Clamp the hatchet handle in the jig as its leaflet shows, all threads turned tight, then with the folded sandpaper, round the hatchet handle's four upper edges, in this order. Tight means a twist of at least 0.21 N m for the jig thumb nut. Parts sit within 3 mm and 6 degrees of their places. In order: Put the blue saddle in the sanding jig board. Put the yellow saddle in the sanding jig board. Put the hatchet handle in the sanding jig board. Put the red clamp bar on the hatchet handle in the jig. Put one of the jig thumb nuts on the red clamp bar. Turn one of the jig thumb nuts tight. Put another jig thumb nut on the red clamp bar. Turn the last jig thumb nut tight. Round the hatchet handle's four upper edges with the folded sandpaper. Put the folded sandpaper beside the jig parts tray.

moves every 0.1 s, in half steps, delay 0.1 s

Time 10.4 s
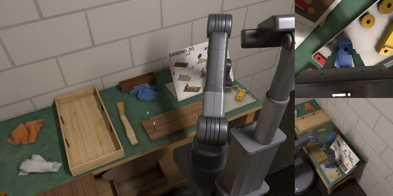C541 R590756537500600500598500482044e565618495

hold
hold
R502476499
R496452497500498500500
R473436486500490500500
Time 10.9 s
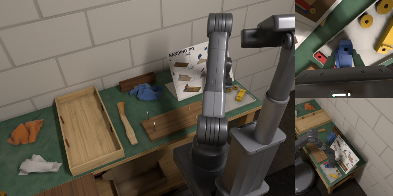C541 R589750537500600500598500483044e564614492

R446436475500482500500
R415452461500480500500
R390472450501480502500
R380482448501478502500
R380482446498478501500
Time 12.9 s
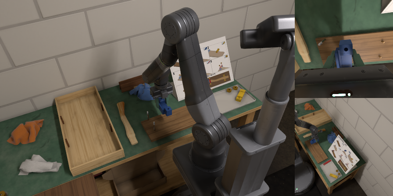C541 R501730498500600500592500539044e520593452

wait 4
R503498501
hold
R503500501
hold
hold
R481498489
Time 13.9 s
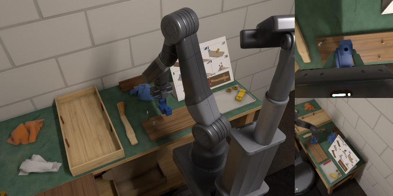C541 R501730498500600500592500539044e520593452

R459500479
R440500471
R430502469
R434506469
R449512476
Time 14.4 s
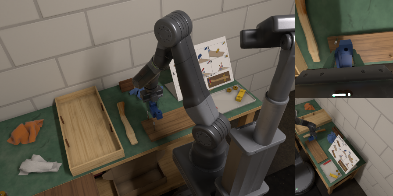C541 R485731491501600500592499539044e513595448

R472516487
R493518494
R502520499
R504524500
R503534501
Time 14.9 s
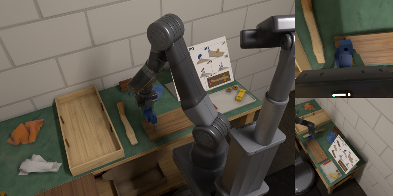C541 R482736489500600500592500539044e507598450

R502544499
R500550500
R503550501
R503540501
R503528501
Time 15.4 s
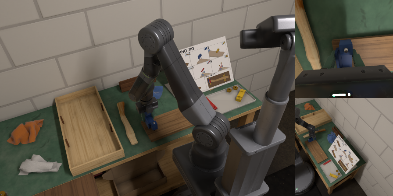C541 R482749489500600500592500539044e498605457

R500514500
hold
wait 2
R503500501500498500513
hold
hold
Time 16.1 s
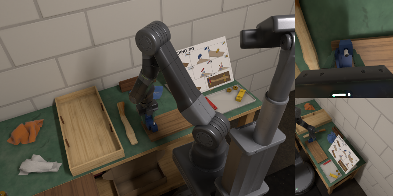C541 R482751489500600500592500540044e497607458

hold
hold
R502498499
hold
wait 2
R502476499501500502487
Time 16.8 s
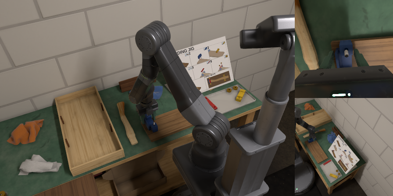C541 R482751490500600500592500540057e497606458

R504446500501502502500
R517420503500510500500
R533410509500518500500
R574436525500522500500
R613474537499524498500
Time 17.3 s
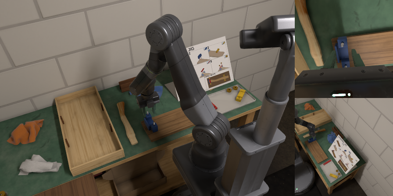C541 R486733491499600501595500532044e514595450

R630498547499524498500
R631502549500522500500
R632502546500522500500
R632502546500522500500
R632502546501522497500
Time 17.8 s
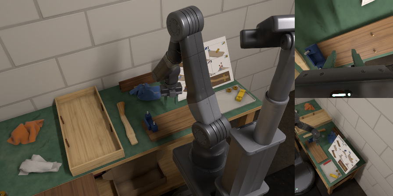C541 R521732504499600500599501510044e530593459

R633502548501522497500
R633502548501522497500
R635502547501522497500
R635502547499522498500
R633502548500522500500
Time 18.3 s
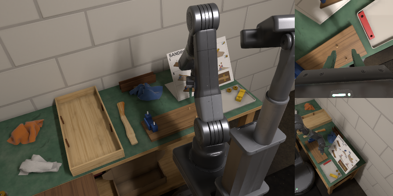C541 R556732517499600500599501489044e547596469

R633502548502522499500
R634504545501522497500
R634504545499524498500
R633506548499522498500
R631518549501522497500
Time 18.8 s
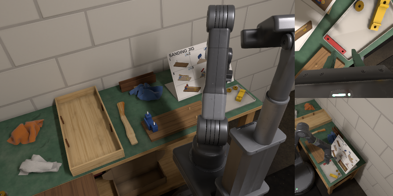C541 R592732529499600500595501468044e566604479

R628532546501524497500
R614546539500522500500
R593554533500520500500
R566550522501514497500
R539538512501508497500
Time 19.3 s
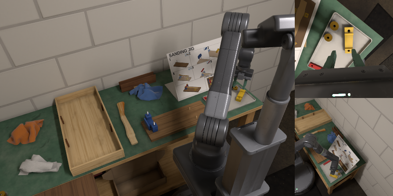C541 R621742540499600500587501450044e582618490

R519520507502504499500
hold
hold
hold
hold
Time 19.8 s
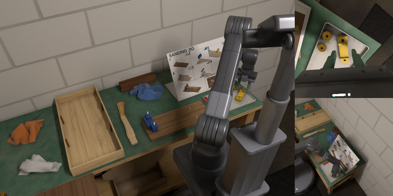C541 R624746542500600500585500448044e584620492

hold
R501502497
hold
R501500497
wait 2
R499518498500502500500
R502536499
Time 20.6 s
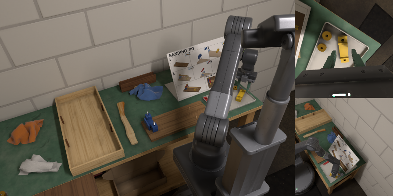C541 R624747541500600501585500447044e584621492

R502544499498502501500
R502542499
R500534500
R500524500
R502510499502500499500
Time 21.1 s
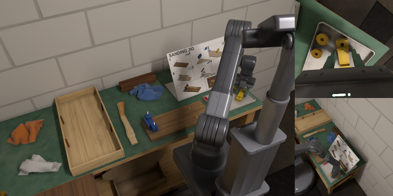C541 R624757541500600500585500447044e586627497

R501502497
hold
hold
R502500499500500500460
R502500499500500500460
R501500497500500500460
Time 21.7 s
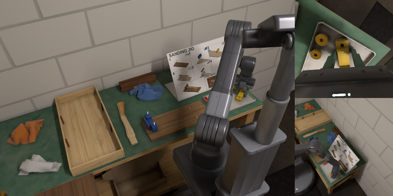C541 R624758541500600500585500447035e586627497

R499500498500500500465
hold
R502500499
hold
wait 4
R499476498500498500500
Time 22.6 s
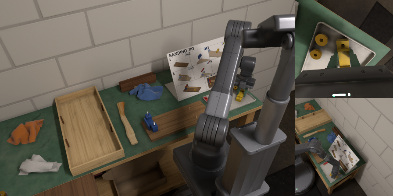C541 R624758541500600500585500447029e586627497

R496452495500494500500
R468444484500478500500
R435452471500460500500
R404470457500452500500
R387488447500452500500
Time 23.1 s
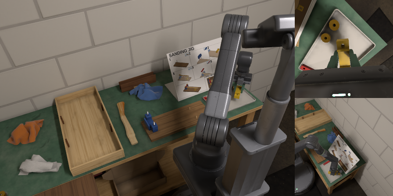C541 R611746536500600500595500470029e577615489

R379496445500452500500
R376498444499450503500
R379498445499450503500
R381498446498452501500
R389498448500456500500
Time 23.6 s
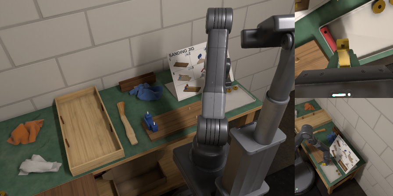C541 R578745521501600500599499516029e557605482

R403498455501462502500
R429500467499470503500
R455500479499480503500
R478500491
hold
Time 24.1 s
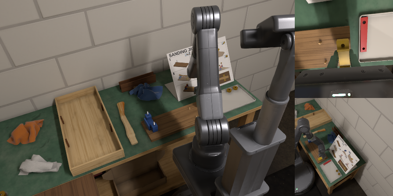C541 R560745513500600500592500540029e546602478

R502500499500500500500
hold
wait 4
R503500501
hold
hold
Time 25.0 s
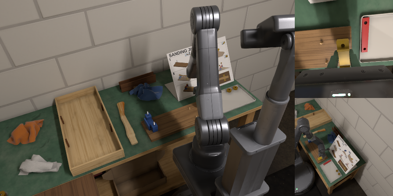C541 R560745513500600500592500540029e546602478

hold
R481500489
R457502478
R437502470
R432504468
R451512477
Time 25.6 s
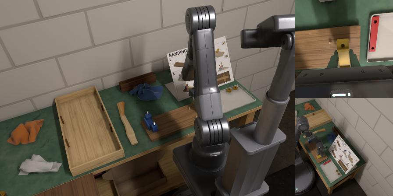C541 R549746508501600500592499539029e538601475

R477520489
R494522496
R499520498
R502520499
R504522498
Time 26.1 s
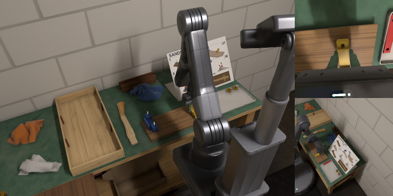C541 R544751506500600500592500540029e534605480

R502514499
R502504499
R502502499500498500500
hold
hold
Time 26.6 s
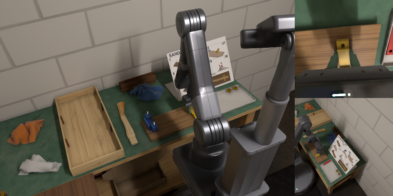C541 R544753506500600500592500540029e534606482

R504502498500500500513
hold
hold
hold
hold
hold
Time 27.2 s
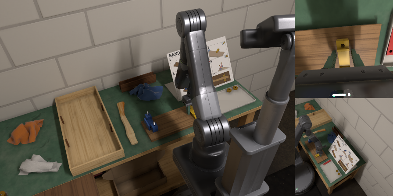C541 R544753505500600500592500540042e534606482

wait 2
R500476500500500500510
R494450496
R474424488
R453410480
R429410472
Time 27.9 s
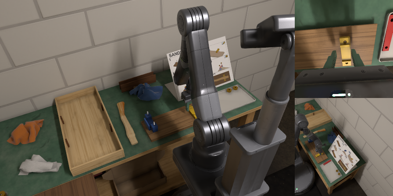C541 R540741504500600500592500540052e534596465

R410418465
R395438461499502503500
R386460456
R378476453
R376482453
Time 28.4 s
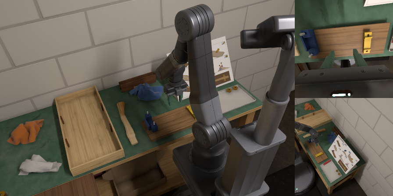C541 R513724494500600501592500539052e529589443

R376486453498502501500
R376488453
R375486455
R377486454
R386488456
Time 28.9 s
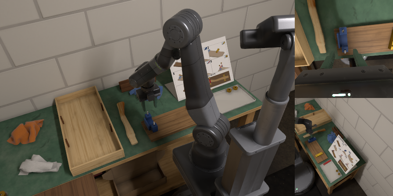C541 R479719481501600501592499538052e518590436

R401490463
R425492473
R452496483
R476498491
hold
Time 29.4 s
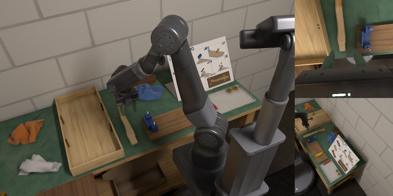C541 R458717473500600500592500538052e510592434

hold
hold
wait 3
R501500502
hold
hold
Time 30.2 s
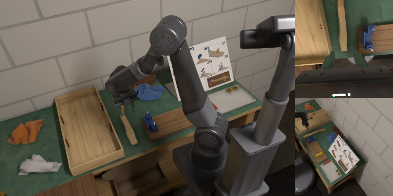C541 R457717473500600500592500538052e510592434

hold
R496506515
R488518536
R480532556
R473546568500498500500
R472568571501496502500
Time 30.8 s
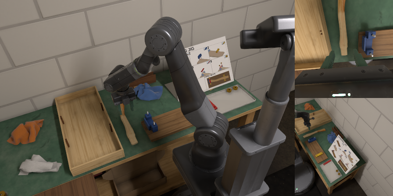C541 R454722482500600500592500538052e501598442

R475584565
R484588545
R492580526
R498560510
R502540504
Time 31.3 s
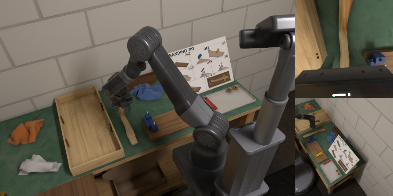C541 R448744495500600500592500540052e487612454

R503520501
hold
hold
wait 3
R501498497
hold
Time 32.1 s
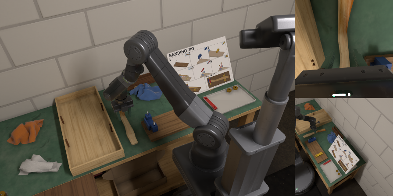C541 R448748495499600500592501540052e485614455

hold
hold
R504516500500498500500
R504532500
R502542499
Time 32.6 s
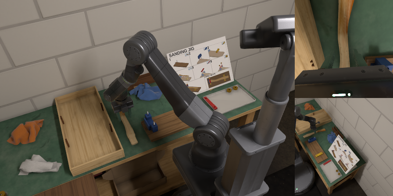C541 R448751495500600500591500541052e483616456

R502540499
R504532498
R504520498502500499500
R502510499
R502502499500500500500
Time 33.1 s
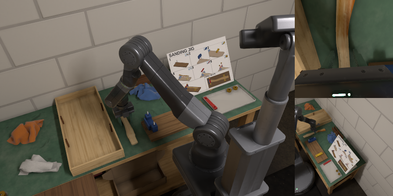C541 R448759495500600501591499541052e479621458

hold
hold
R502500499500500500460
R502500499500500500460
R502498499500500500460
R502498499500500500460
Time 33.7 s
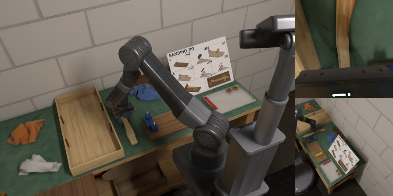C541 R448759495500600500591500541031e479621459

R502498499500500500469
hold
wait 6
R502476499
R504450498
R506420499500496500500
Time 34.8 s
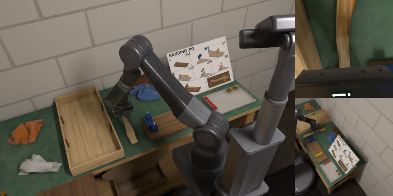C541 R448754495500600500591500541031e482617457

R513400498500488500500
R530394499500464500500
R553402499500440500500
R584430500500430500500
R610458499500430500500
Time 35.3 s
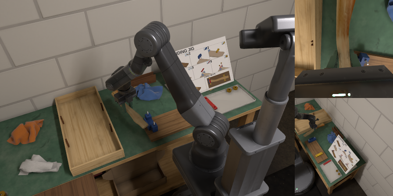C541 R460729495500600500568500573031e501601450

R625480498500430500500
R630492498502428499500
R630502498502428499500
R630506498501428497500
R630508498501430497500
